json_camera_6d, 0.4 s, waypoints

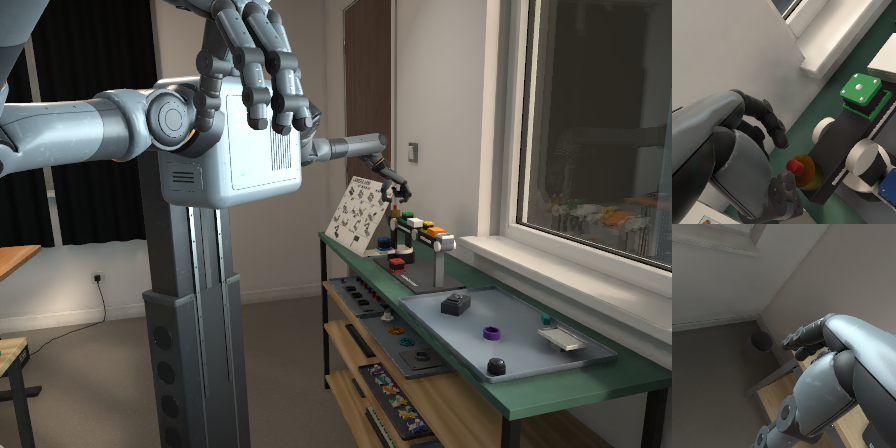R -81 -94 413, 3 98 21, 76 12 -64, 96, tips 17 -13 122, 29 106 123, 6 107 125, -18 107 121. L 220 -77 1743, 1 97 22, -100 -1 7, 12, tips 18 -26 107, 26 -67 108, 6 -44 74, -13 -40 66. Base. Camera 515, -2 -98 -21
{"right": {"position": [-0.081, -0.094, 0.413], "rotation": [0.647, -0.180, 0.741, 0.762, 0.117, -0.637], "gripper": 0.096, "thumb": [0.017, -0.013, 0.122], "index": [0.029, 0.106, 0.123], "middle": [0.006, 0.107, 0.125], "ring": [-0.018, 0.107, 0.121]}, "left": {"position": [0.220, -0.077, 1.743], "rotation": [-0.069, 0.223, -0.972, -0.998, -0.005, 0.070], "gripper": 0.012, "thumb": [0.018, -0.026, 0.107], "index": [0.026, -0.067, 0.108], "middle": [0.006, -0.044, 0.074], "ring": [-0.013, -0.040, 0.066]}, "base": [0.000, 0.000, 0.000]}

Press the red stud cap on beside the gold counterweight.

{"right": {"position": [-0.081, -0.094, 0.413], "rotation": [0.647, -0.179, 0.741, 0.762, 0.117, -0.637], "gripper": 0.096, "thumb": [0.017, -0.013, 0.122], "index": [0.029, 0.106, 0.124], "middle": [0.006, 0.107, 0.125], "ring": [-0.018, 0.107, 0.121]}, "left": {"position": [0.220, -0.055, 1.748], "rotation": [-0.069, 0.223, -0.972, -0.998, -0.005, 0.069], "gripper": 0.015, "thumb": [0.017, -0.025, 0.107], "index": [0.026, -0.068, 0.109], "middle": [0.006, -0.044, 0.075], "ring": [-0.013, -0.040, 0.067]}, "base": [0.000, 0.000, 0.000]}
